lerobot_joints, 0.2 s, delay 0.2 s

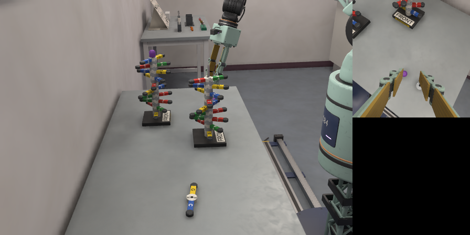R joints 53 41 123 57 24 47, 507 -453 124, 30 16 -94, 44 -90 -1, 50. Torso joints 149. Camera 679 1141 645, 1 -91 -41, -100 1 -4
{"j1.pos": 53.4, "j2.pos": 40.6, "j3.pos": 123.0, "j4.pos": 56.6, "j5.pos": 23.6, "j6.pos": 46.7, "grip.pos": 28, "t1.pos": 148.9}

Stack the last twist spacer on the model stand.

{"j1.pos": 57.2, "j2.pos": 46.6, "j3.pos": 118.7, "j4.pos": 61.0, "j5.pos": 24.9, "j6.pos": 36.6, "grip.pos": 28, "t1.pos": 148.9}
